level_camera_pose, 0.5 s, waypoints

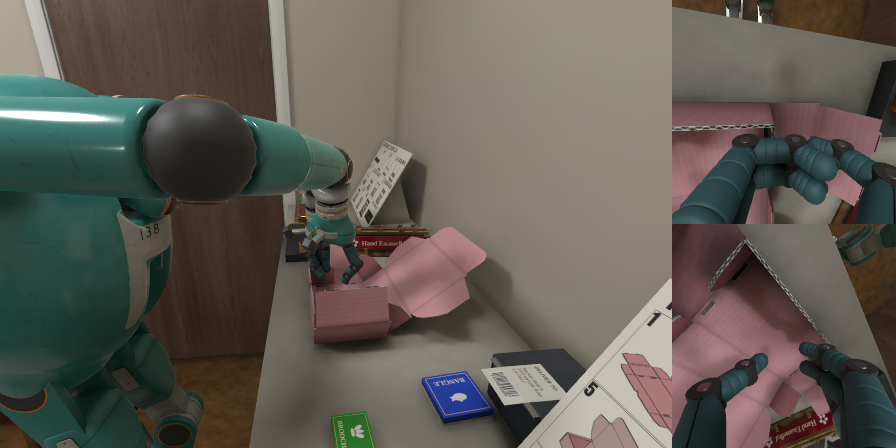R -11 331 638, 0 97 24, -85 -13 51, 34, tips 0 -26 145, 12 24 146, -12 25 146. L -47 389 762, -3 98 17, -12 -17 98, 0, tips 0 31 129, 12 23 91, -12 21 94. Base. Camera 425, -1 33 94, 100 2 0
R497583409500597524415487551034t500500500i500500500m500500500 L488597441497598517488483598000t500500500i500500500m500500500 B500500500

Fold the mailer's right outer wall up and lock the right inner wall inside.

R492582413499596528402494517034 L488599441497598518488482598000i500497506
